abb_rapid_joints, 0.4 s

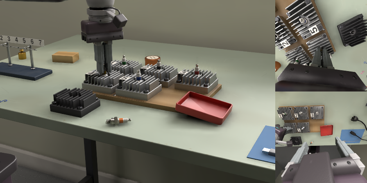R joints 10 14 37 102 0 27 -10, 394 -250 276, 0 0 -100, 0 -100 0, 94. L joints -29 60 33 67 2 20 71, 426 -13 68, -1 0 -100, -69 72 1, 9. Torso joints 875. Camera -508 -449 379, 88 33 -35, 34 -94 -3
T_ROB_R: MoveAbsJ [10.2,14.2,36.8,101.8,0.0,27.2,-10.3], vmax, fine, tool0;
T_ROB_R: g_MoveTo 94.0;
T_ROB_L: MoveAbsJ [-28.6,60.0,33.2,66.9,1.6,20.5,70.8], vmax, fine, tool0;
T_ROB_L: g_MoveTo 9.2;
Set_torso [875.0];

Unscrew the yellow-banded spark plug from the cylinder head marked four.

T_ROB_R: MoveAbsJ [10.2,14.1,36.9,101.9,0.0,27.2,-10.3], vmax, fine, tool0;
T_ROB_L: MoveAbsJ [-28.8,59.7,33.2,67.3,0.1,19.8,124.7], vmax, fine, tool0;
T_ROB_L: g_MoveTo 0.3;
